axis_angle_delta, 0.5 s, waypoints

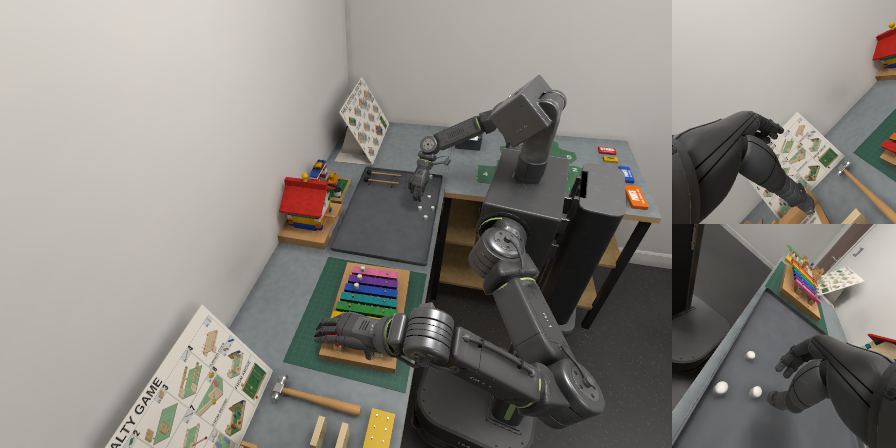R 406 -348 854, 0 1 -100, 9 100 1, 26, tips 12 20 105, 20 59 106, 5 59 105, -9 34 55, -18 33 50. L 280 551 1180, 35 0 -94, -94 0 -35, 81, tips 13 10 103, 18 -89 104, 3 -90 105, -11 -90 102, -24 -88 86. Base. Camera 65 919 1845, 38 -65 -66, -89 -45 -7

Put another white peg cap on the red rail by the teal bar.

right position: -0.3 -0.2 -5.5; rotation: -0.46 0.05 0.88 0.8; thumb: 0.0 0.0 0.0; index: -0.1 0.0 0.0; middle: 0.0 0.0 0.0; ring: 0.0 0.0 0.0; little: 0.0 -0.1 -0.1
left position: 0.0 0.0 0.0
base: 0.0 0.0 0.0
